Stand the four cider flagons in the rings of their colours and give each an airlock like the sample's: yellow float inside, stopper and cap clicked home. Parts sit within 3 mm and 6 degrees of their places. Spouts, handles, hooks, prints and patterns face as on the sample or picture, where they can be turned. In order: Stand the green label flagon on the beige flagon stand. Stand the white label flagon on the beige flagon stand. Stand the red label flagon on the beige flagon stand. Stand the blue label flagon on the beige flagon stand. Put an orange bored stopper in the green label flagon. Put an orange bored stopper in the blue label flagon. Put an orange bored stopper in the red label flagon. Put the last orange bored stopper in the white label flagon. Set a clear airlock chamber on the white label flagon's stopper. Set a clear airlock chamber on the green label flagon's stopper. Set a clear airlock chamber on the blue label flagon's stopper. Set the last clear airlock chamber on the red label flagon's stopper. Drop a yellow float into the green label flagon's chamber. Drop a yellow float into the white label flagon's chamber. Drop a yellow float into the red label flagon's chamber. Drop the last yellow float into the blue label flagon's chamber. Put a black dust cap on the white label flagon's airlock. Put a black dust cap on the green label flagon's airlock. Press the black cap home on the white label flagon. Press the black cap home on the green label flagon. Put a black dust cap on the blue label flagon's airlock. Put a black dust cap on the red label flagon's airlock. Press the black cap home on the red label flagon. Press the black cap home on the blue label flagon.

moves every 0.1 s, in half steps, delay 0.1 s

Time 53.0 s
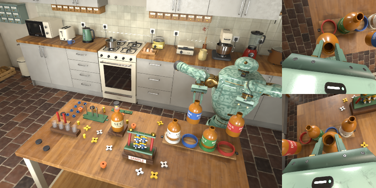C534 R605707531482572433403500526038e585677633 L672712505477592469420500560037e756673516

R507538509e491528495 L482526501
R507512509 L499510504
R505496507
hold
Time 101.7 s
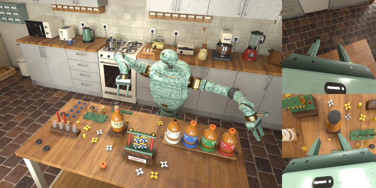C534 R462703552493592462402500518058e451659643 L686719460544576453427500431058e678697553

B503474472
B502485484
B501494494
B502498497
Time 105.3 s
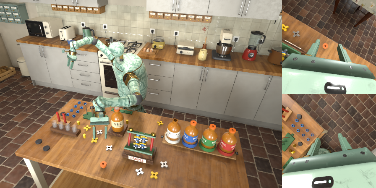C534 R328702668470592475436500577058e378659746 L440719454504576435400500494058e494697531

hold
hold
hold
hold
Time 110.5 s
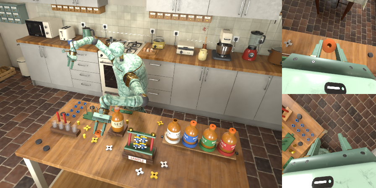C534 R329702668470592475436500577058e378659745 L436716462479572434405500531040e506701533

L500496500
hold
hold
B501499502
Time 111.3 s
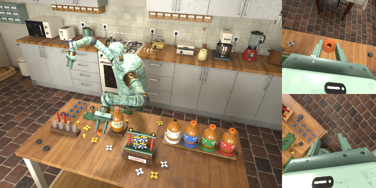C534 R327702665471592475434500575058e375659744 L440715462480573434404500529040e508701535

B513479548
B515476556
B516473563
B517471567
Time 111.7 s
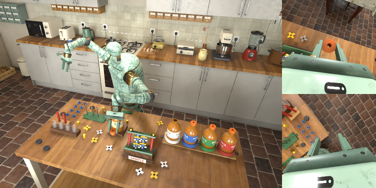C534 R323702651474592471426500567058e357659733 L459715463488573432402500517040e519701546

B519468573
B520467576
B521467577
B521467577
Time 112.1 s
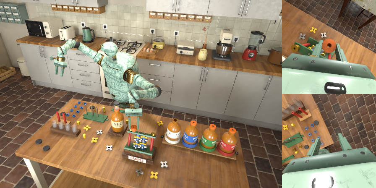C534 R318702622482592466411500547058e334659713 L496715474505572431400500493040e533701567

B521467577
B519468574
B519469572
B517472566
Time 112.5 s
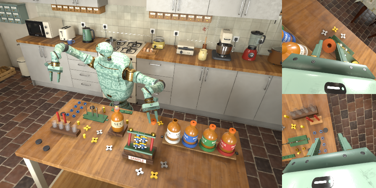C534 R320702594491592463403500524058e315659686 L528715492521572434405500470040e543701591

B515475559
B514477554
B512480546
B509484535
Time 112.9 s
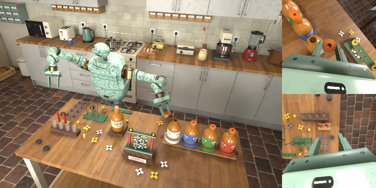C534 R327702573498592462400500506058e304659662 L551715511533572440412500452040e546701611

B507488527
B504493516
hold
hold
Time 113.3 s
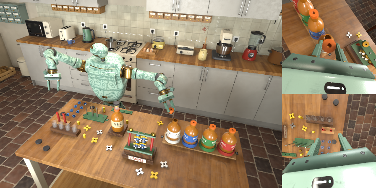C534 R332702563501592462400500497058e301659650 L559715521538572443417500445040e546701620

hold
hold
hold
L500508502
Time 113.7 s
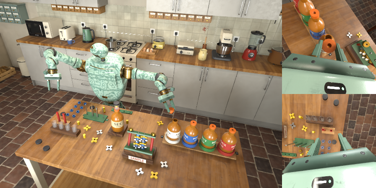C534 R332702563501592461400500497058e301659650 L560715521538572443417500445040e546701620

L497516504
L497520504502500502500
L499518504
L499510504
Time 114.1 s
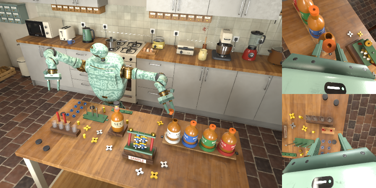C534 R332702563501592461400500497058e301659650 L559719522538573443417500445040e547701621

hold
hold
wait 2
L510500485
L523502469
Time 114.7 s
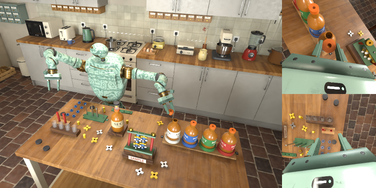C534 R332702563501592461400500497058e301659650 L559720522538573443417500445040e547702622

L531504458
L531506454498500498500
L523512467
L515522482
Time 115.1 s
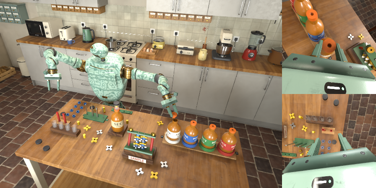C534 R332702563501592461400500497058e301659650 L565721513538573443417500445040e544701614

L507524493
L502522500
L500512502
hold
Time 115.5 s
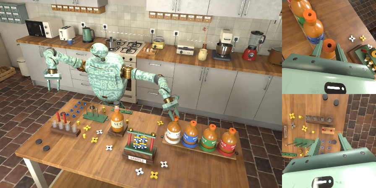C534 R332702563501592461400500497058e301659650 L567726511538573443417500445040e543701613

hold
hold
L500510502
L502522500
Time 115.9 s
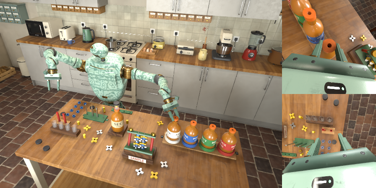C534 R332702563501592461400500497058e301659650 L567727511538573443417500445040e543701613

L502526500
L500524500
L502524498
L502524498504500503500
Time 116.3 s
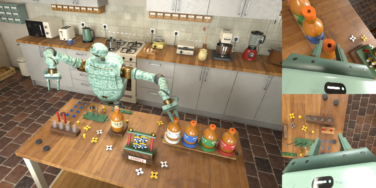C534 R331702564501592461400500497058e301659650 L567729511539571442417500445040e543702614

hold
hold
L500518498
L500512500
L500506500
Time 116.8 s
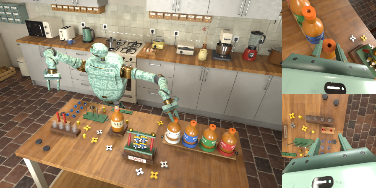C534 R331702564501592461400500497058e301659650 L567729511539571441417500445040e544702614

L500500502
L500496502
L498494502
hold
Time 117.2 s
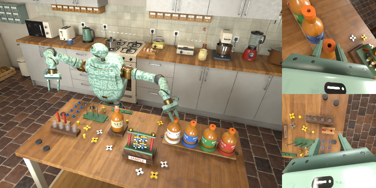C534 R332702563501592461400500497058e301659650 L567729511538573442416500445040e544702614

hold
L498494502500500500518
hold
L500496502
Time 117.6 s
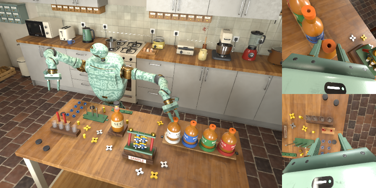C534 R332702563501592461400500497058e301659650 L567729511538573443417500445048e543702614

hold
L500492500
L500474502
L500454502
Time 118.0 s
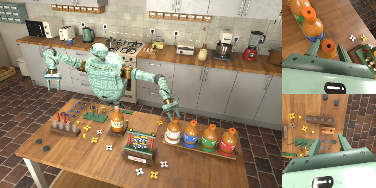C534 R332702563501592461400500497058e301659650 L567727511538573443417500445058e543702614

L500442500
L496432499500506500490
L486420500500518500500
L463428503502526500500
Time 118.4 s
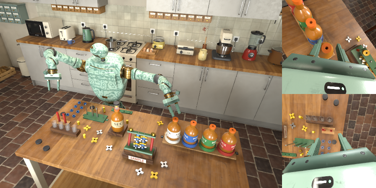C534 R332702563501592461400500497058e301659650 L567716511536573442415500447048e542699611

L430448506502528500500
L406468506500528500500
L398482507500524500500
L396492508502520500500
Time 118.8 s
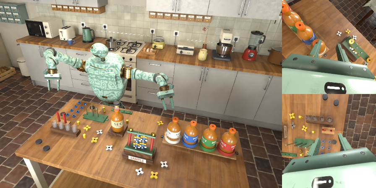C534 R332702563501592461400500497058e301659650 L553703511524573436406500465048e541697611

L394498508502518502500e499496496
L391500510502518502500e497494493
L393500510502518500500e494494487
L391502510502516500500e491496482
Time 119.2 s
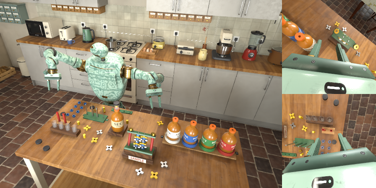C534 R332702563501592461400500497058e301659650 L526702513513574434402500481048e541697610

L391502510502516502500e487494478
L393500510500516502500e484492475
L395500510500516502500e482488473
L395500510502518500500
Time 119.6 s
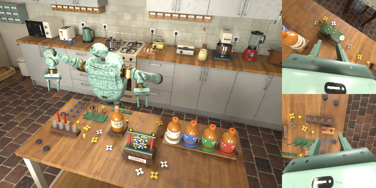C534 R332702563501592461400500497058e301659650 L503702515505574433400500493048e538695605

L393500510502518500500
L393500510500516500500
L396500508500516500500
L395500510502518502500
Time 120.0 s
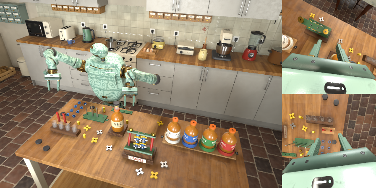C534 R332702563501592461400500497058e301659650 L479702517497574433400501505048e532692598

L395500510502518502500
L395500510500516500500
L393498510500516500500
L395498510500516500500
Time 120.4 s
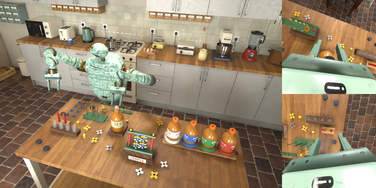C534 R332702563501592461400500497058e301659650 L456702519489575435402501518048e522690589

L395500512500518502500
L395500512502518502500
L395498510502516500500
L395500510500516500500e431486473
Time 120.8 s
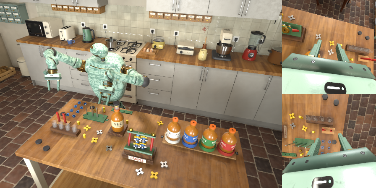C534 R332702563501592461400500497058e301659650 L432702521480575438405500530048e508688580

L395504510500518500500
L397512513500518502500
L399524513500518502500
L407538510500518500500
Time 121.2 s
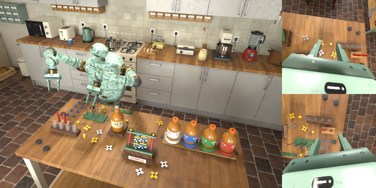C534 R332702563501592461400500497058e301659650 L408705523472576441410500543048e492686574

L411552511500518500500
L422564510500518502500
L434574508500516502500
L444584508500516500500
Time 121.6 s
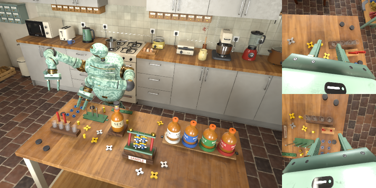C534 R331702563501592461400500497058e301659650 L389717525465576446416500554048e479692571

L454590507500514500500
L465592507500512502500
L471588506500512502500
L477576505500510500500
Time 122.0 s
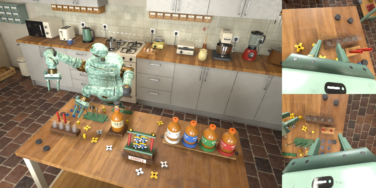C534 R331702563501592461400500497058e301659650 L380735526460576449421500562048e472704570

L485554504500508500500
L491530505
L498510502
hold
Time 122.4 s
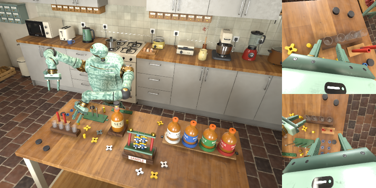C534 R332702563501592461400500497058e301659650 L376748527457576452425500566048e470712571

hold
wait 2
L493506491
L485516481
L479524477
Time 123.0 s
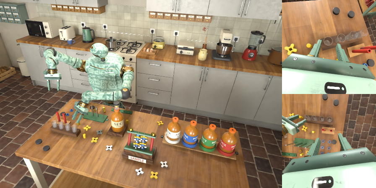C534 R332702563501592461400500497058e301659650 L376748526457576452425500566048e469713571

L481528479498500500500
L490532488
L497532495
L500528500
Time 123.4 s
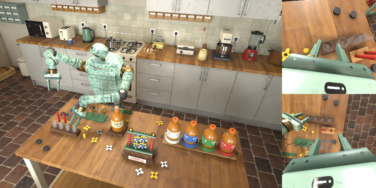C534 R331702563501592461400500497058e301659650 L372755521457576451425500566048e464716572

L500524502
L502512500
hold
hold
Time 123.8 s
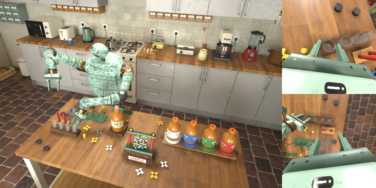C534 R332702563501592461400500497058e301659650 L372760521457576451425500566048e464719572

L500498502
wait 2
L500498502500500500460
L500500502500500500460
L500500500500500500460
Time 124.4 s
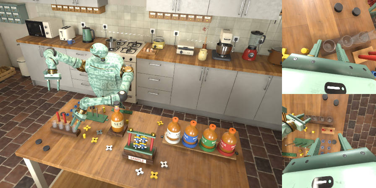C534 R332702563501592461400500497058e301659650 L372760521457576451425500566040e464719572

hold
L502498500
L502484500
L500470500
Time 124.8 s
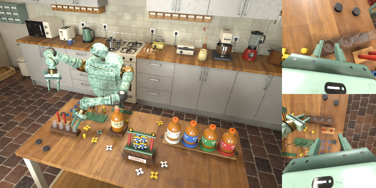C534 R332702563501592461400500497058e301659650 L372760521457576451425500566036e464719572

L500462502
L500458502
L500450500
L504440503
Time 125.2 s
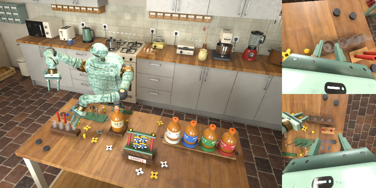C534 R332702563501592461400500497058e301659650 L372751521457576451425500566036e464715572

L516432513500498498500
L529428525500496498500
L542424533500494500500
L549422538500492500500
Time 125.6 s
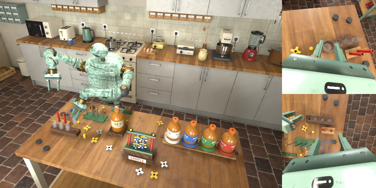C534 R332702563501592461400500497058e301659650 L376736524459576450424501565036e468707570

L553422540500492500500
L554422543500492498500
L556422543502490498500
L558422541502490500500
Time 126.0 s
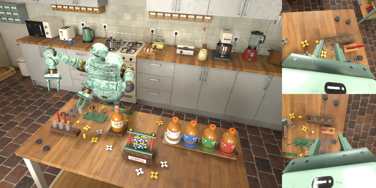C534 R332702563501592461400500497058e301659650 L388719533462576447420501560036e478696571

L565426538500490500500
L572432535500488498500
L580440532500486498500
L589446528500484500500
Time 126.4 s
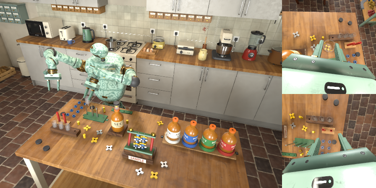C534 R332702563501592461400500497058e301659650 L400705541465576445416501554036e489685574

L594456522502482500500
L599466517502480498500
L605474512500480498500
L606482508500480500500
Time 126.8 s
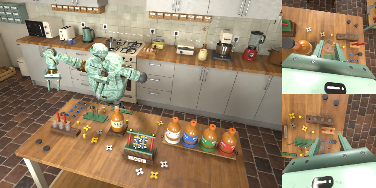C534 R332702563501592461400500497058e301659650 L424695546474576441409500541036e504680580

L607490504500478500500
L609496500500478498500
L611498499500478498500
L607500500500480498500
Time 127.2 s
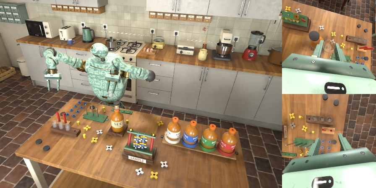C534 R332702563501592461400500497058e301659650 L447693547483576437404500526036e520681590

L607500500500478498500
L609500498500478500500
L611500499500478500500
L609500500500478498500
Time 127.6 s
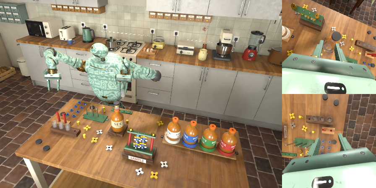C534 R332702563501592461400500497058e301659650 L471693547493576435401500511036e533686602

L609498500500478498500
L609498498500478498500
L609500498500478498500
L609500498500478500500
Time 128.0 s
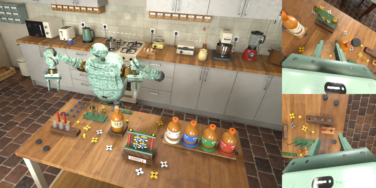C534 R332702563501592461400500497058e301659650 L492693547502576435400501497036e542693613

L608502494500480500500
L607504490500478498500
L606508482500478498500
L605510475498478498500
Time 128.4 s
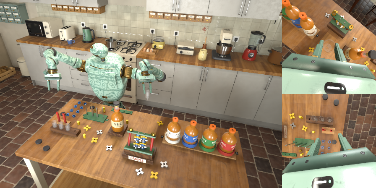C534 R332702563501592461400500497058e301659650 L518694545513576437402500480036e547698622

L604514467498480498500
L599516460498480500500
L594520454498480500500
L589524447500482498500
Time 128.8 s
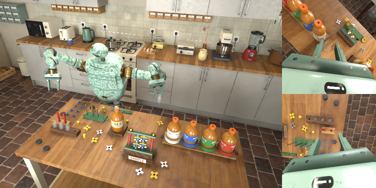C534 R332702563501592461400500497058e301659650 L540698538522576439406500465036e548701625

L577524443500484498500
L567524445498484498500
L551520457498488498500
L533512471498494498500
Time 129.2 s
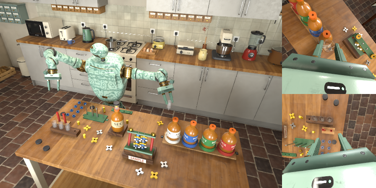C534 R332702563501592461400500497058e301659650 L557703526530577443411500454036e546699620

L517506484
L505502495498498500500
L500498500
hold
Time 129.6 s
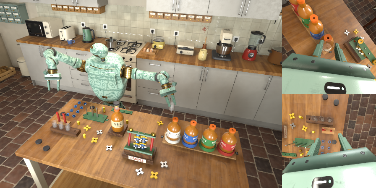C534 R332702563501592461400500497058e301659650 L560705523531576443412500452036e545699618

hold
hold
L510500485
L519502466
L525502453
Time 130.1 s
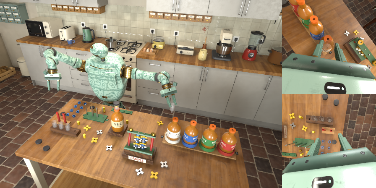C534 R332702563501592461400500497058e301659650 L561705521531576443412500452036e544698617

L528504450
L522512463
L511520479
L505524493
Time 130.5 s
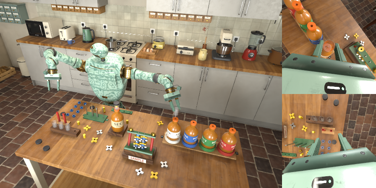C534 R332702563501592461400500497058e301659650 L566707512531576443412500452036e540696608

L502522498
L500512502
hold
hold
